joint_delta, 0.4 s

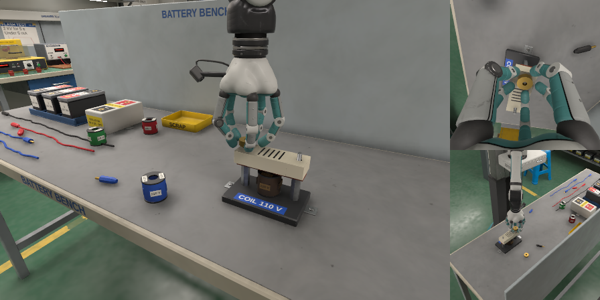R joints 40 43 96 0 41 -5, 492 -365 940, 0 0 -100, 82 -57 0, 41, tips 0 -28 147, 27 -9 147, 17 23 147, -17 23 146, -27 -9 147. Torso joints 776. Base. Camera 95 -588 1128, 74 52 -42, 57 -82 -1

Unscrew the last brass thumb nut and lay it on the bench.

R501502497502503981501t500501500i500500500m500500500r500500500l500500500 B500500500
